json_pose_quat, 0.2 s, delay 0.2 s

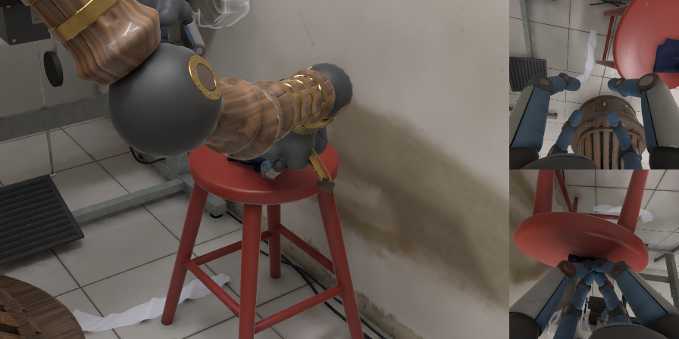R 684 -34 478, 14 67 -73, -74 55 37, 5, tips 0 -12 181, 10 -2 180, -2 13 180, -12 2 182. L 599 212 583, 0 0 -100, 81 -58 0, 73, tips 0 46 179, 46 0 179, 0 -46 179, -46 0 179. Camera -4 -967 1078, 51 72 -47, 82 -57 1
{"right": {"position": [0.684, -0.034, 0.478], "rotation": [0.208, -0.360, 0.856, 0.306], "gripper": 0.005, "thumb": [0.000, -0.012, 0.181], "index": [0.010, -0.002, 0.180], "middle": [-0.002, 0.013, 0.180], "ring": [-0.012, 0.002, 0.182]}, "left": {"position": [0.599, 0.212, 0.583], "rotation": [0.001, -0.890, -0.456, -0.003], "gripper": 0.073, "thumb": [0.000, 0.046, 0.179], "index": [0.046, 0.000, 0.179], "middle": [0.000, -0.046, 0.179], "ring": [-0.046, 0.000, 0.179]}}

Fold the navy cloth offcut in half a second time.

{"right": {"position": [0.686, -0.047, 0.478], "gripper": 0.000, "thumb": [0.000, 0.003, 0.172], "index": [-0.008, 0.000, 0.169], "middle": [0.000, -0.007, 0.169], "ring": [0.010, 0.000, 0.169]}, "left": {"middle": [0.000, -0.047, 0.179], "ring": [-0.047, 0.000, 0.179]}}
